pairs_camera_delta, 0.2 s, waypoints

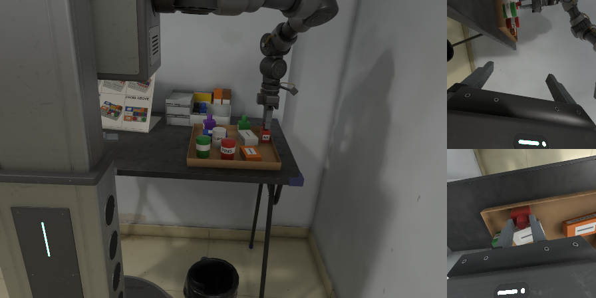R 161 -94 1207, -6 91 40, 7 40 -91, 32. L -285 16 827, 93 0 36, 25 -72 -64, 110. Base. Camera 1193, 6 -91 -41

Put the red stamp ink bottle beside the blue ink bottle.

R: position x=+0 y=+0 z=+0 rotation rx=+0.1 ry=+0.1 rz=+0.0 grip=-4 | L: position x=+0 y=+1 z=+0 rotation rx=+0.0 ry=+0.3 rz=-0.2 | base forward=+0 left=+0 turn_left=+0.0
